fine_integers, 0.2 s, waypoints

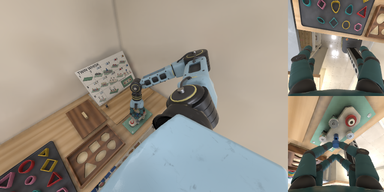R 311 -306 91, -17 30 -94, -87 -49 0, 12, tips 19 -15 130, 19 14 130, -19 4 131, -19 -6 131. L 328 363 289, 0 0 -100, 0 -100 0, 112, tips 19 66 131, 19 -66 131, -19 -66 131, -19 66 131. Base. Head -56 51. Camera 95 -64 687, 35 -53 -77, -83 -56 0
31101,-30562,9052,-25295,14882,4423,1240,1866,-1465,12978,1857,1394,13041,-1857,435,13090,-1857,-582,13079,32770,36319,28870,31405,-12,-31,11170,1856,6609,13105,1857,-6610,13103,-1857,-6609,13104,-1857,6611,13103,0,0,0,-9816,8816

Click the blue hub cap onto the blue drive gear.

31028,-30665,8816,-25248,14859,4546,0,1865,-48,12394,1857,-738,11964,-1857,-1891,11633,-1857,1798,11724,32735,36306,28884,31404,-12,-13,11170,1856,6609,13105,1857,-6610,13103,-1857,-6609,13104,-1857,6611,13103,-12,-1,0,-9811,8815
